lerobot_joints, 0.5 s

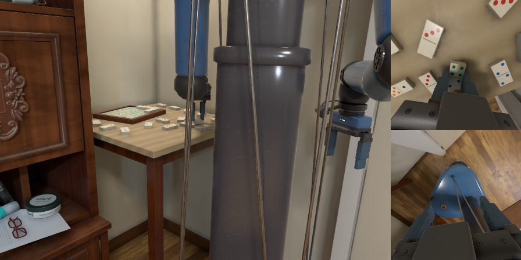R joints -4 -47 135 0 -88 54, 154 -210 799, 0 0 -100, -76 -65 0, 94. L joints 15 -2 108 0 -106 16, 411 305 810, 1 0 -100, 52 -86 1, 28. Torso joints 679. Base. Camera -712 -74 1078, 91 31 -26, 33 -94 2
{"right_j1.pos": -3.9, "right_j2.pos": -47.5, "right_j3.pos": 135.3, "right_j4.pos": 0.0, "right_j5.pos": -88.0, "right_j6.pos": 53.6, "right_grip.pos": 100, "left_j1.pos": 15.3, "left_j2.pos": -1.7, "left_j3.pos": 108.1, "left_j4.pos": 0.4, "left_j5.pos": -106.0, "left_j6.pos": 15.9, "left_grip.pos": 30, "t1.pos": 679.2, "forward.pos": 0.0, "left.pos": 0.0, "turn_left.pos": 0.0}

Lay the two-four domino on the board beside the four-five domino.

{"right_j1.pos": -4.0, "right_j2.pos": -47.5, "right_j3.pos": 135.3, "right_j4.pos": 0.0, "right_j5.pos": -88.0, "right_j6.pos": 53.7, "right_grip.pos": 100, "left_j1.pos": 22.9, "left_j2.pos": 5.6, "left_j3.pos": 107.7, "left_j4.pos": 0.2, "left_j5.pos": -113.3, "left_j6.pos": 16.4, "left_grip.pos": 24, "t1.pos": 679.2, "forward.pos": 0.0, "left.pos": 0.0, "turn_left.pos": 0.0}
